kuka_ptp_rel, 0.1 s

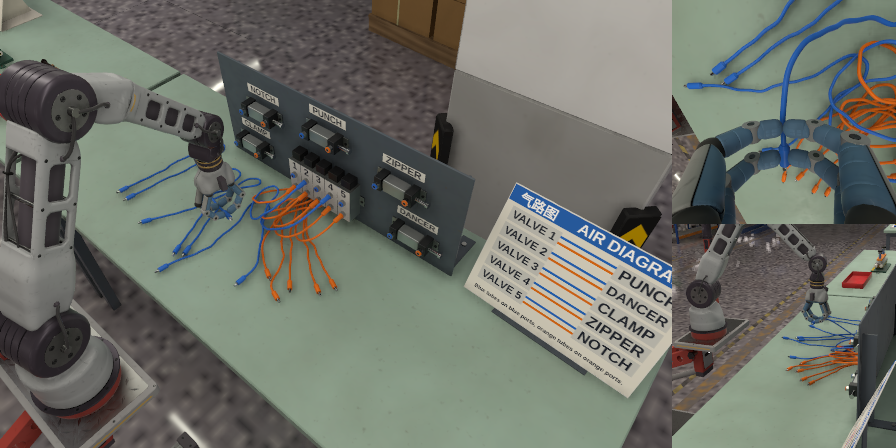R joints -12 25 112 -4 46 24, 768 87 132, -3 -6 -100, 99 -17 -2, 0, tips 19 -8 131, 18 7 130, -18 11 132, -18 -12 132. Torso joints 402. Base. Camera 278 -740 1089, 50 45 -74, 65 -76 -2

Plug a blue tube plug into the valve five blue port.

PTP_REL {A1 2.69, A2 0.54, A3 -1.06, A4 0.13, A5 -0.14, A6 -13.64}
SET_index({index_x 0.0, index_y -0.9, index_z 0.1})
